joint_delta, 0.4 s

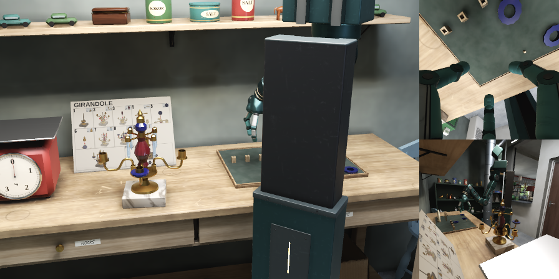R joints -51 21 114 14 -97 166, 327 351 171, -3 1 -100, -32 -95 0, 71, tips 0 -44 153, 38 22 153, -38 22 152. Torso joints 775. Base. Camera -1200 -399 761, 79 51 -34, 53 -85 -1

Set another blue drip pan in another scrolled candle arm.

R656412529487559484501t500501500i500500500m500500500 B500500500
